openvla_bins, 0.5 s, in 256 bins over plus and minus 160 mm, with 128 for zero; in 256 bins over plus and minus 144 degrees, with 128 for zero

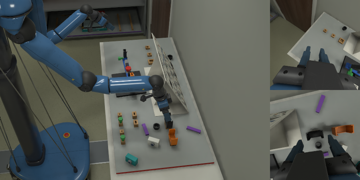R 161 115 1642, 29 66 69, 13 69 -71, 81. L -153 -402 2031, 58 26 77, 55 58 -60, 31. Base. Camera 1348, 0 -72 -70

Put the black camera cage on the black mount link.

139 149 151 128 128 128 219 128 128 128 128 128 128 83 128 128 128
